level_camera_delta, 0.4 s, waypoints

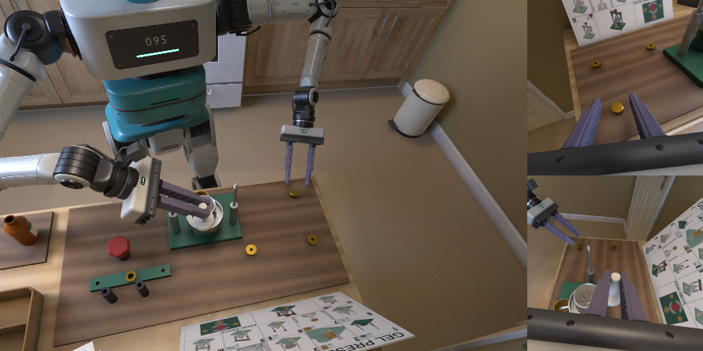R -60 626 348, 80 59 7, 9 0 -100, 17. L 202 791 557, -2 61 -79, -100 0 3, 51. Base. Camera 860, 10 81 58, 99 -12 0

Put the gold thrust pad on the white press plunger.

R493506551501494499497 L500500500 B500500500
